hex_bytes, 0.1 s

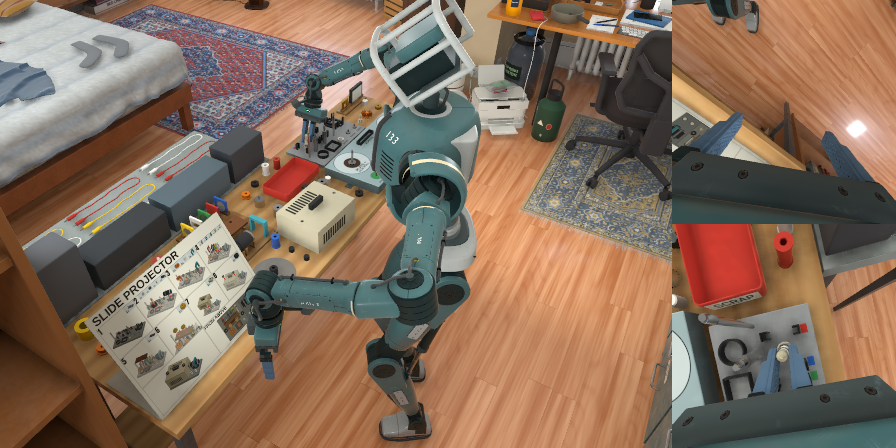R -117 1146 1767, -18 94 -29, -85 0 53, 15. L -150 1050 750, 0 100 0, -4 0 -100, 110. Base. Camera 1201, -1 67 75, 100 1 0

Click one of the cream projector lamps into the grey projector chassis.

7F680081C800800800FFF800800800800800800000800800800
